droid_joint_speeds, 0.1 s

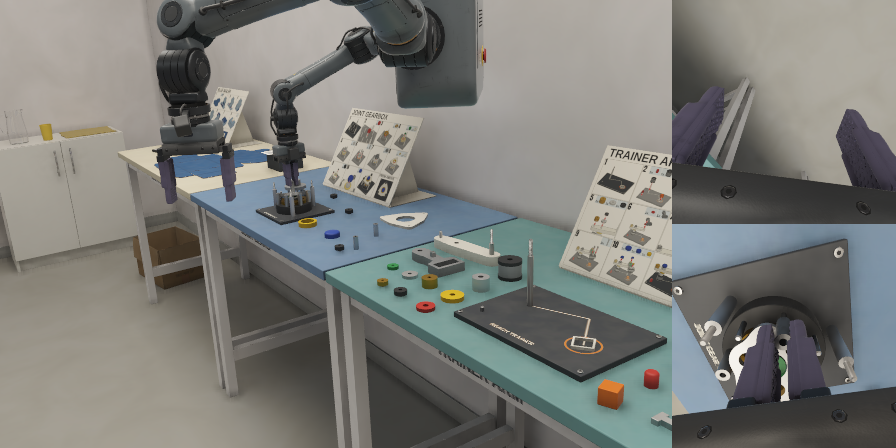R joints 84 47 -111 72 -64 4 -16, 534 -398 92, -1 1 -100, -74 -68 0, 13. L joints 1 113 -14 100 -74 20 17, 349 599 322, 0 0 -100, 99 13 0, 94. Torso joints 548. Base. Camera -178 1623 601, 26 -92 -30, -97 -25 -7

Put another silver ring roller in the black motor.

[0.00, 0.03, 0.01, 0.07, -0.01, -0.03, 0.03, 1.00, 0.01, 0.00, -0.01, 0.00, 0.00, 0.00, -0.01, 0.00, 0.000, 0.000, 0.000, 0.00]
